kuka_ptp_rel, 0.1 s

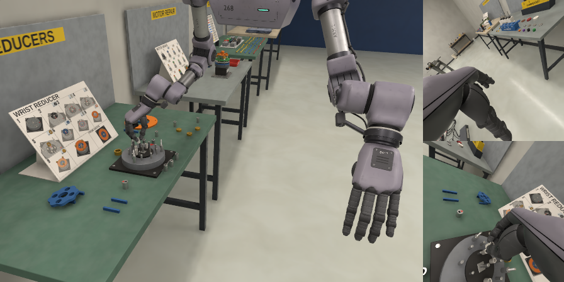R joints -34 6 110 -25 -49 53, 267 -355 133, 0 -1 -100, 81 -59 0, 3, tips 13 35 125, 21 53 125, 5 53 126, -12 42 56, -27 39 52. L joints 22 23 86 24 -72 -2, 592 425 300, 0 0 -100, -100 0 0, 96, tips 15 12 123, 26 -105 124, 5 -106 125, -16 -106 122, -40 -102 103. Torso joints 732. Base. Camera 1140 360 692, -81 -36 -46, -42 91 3

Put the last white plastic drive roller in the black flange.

R: PTP_REL {A1 -2.10, A2 -0.02, A3 0.25, A4 1.14, A5 3.24, A6 -3.28}
R: GRIP(0.0)
